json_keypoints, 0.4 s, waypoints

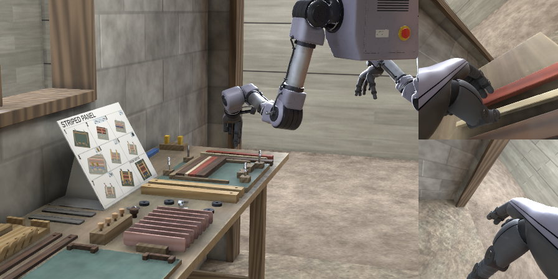R 480 -339 237, 0 0 -100, 100 0 0, 96, tips 15 -12 123, 26 105 124, 5 106 125, -16 106 122, -40 102 103. L 483 276 75, 4 0 -100, -88 48 -3, 31, tips 15 -24 125, 23 -70 125, 5 -70 125, -11 -40 67, -27 -38 59. Base. Camera -1779 1346 597, 90 -38 -20, -39 -92 1
{"right": {"points": [479.9, -339.2, 356.9, 421.9, -339.5, 236.9, 537.9, -339.5, 236.9], "thumb": [15.0, -12.1, 123.1], "index": [25.9, 105.5, 124.4], "middle": [5.0, 106.3, 125.3], "ring": [-16.1, 106.2, 121.7], "little": [-39.7, 102.0, 103.2]}, "left": {"points": [478.5, 276.0, 195.4, 461.0, 288.3, 74.6, 505.5, 264.0, 76.3], "thumb": [15.1, -24.1, 124.7], "index": [22.5, -69.9, 125.1], "middle": [5.0, -69.5, 125.2], "ring": [-11.3, -39.9, 66.5], "little": [-27.0, -37.5, 59.3]}, "base": [0.0, 0.0, 0.000]}

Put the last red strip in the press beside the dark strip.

{"right": {"points": [479.7, -339.4, 356.8, 421.7, -339.4, 236.8, 537.7, -339.4, 236.8], "thumb": [15.0, -12.0, 123.1], "index": [25.9, 105.4, 124.4], "ring": [-16.1, 106.2, 121.8]}, "left": {"points": [512.5, 247.1, 189.8, 493.0, 263.2, 69.9, 530.6, 230.7, 69.7], "thumb": [15.2, -24.2, 124.7], "index": [23.0, -69.6, 125.9], "middle": [5.0, -69.3, 125.4], "ring": [-11.3, -39.9, 66.9], "little": [-27.0, -37.5, 59.2]}, "base": [-0.1, 0.0, 0.000]}
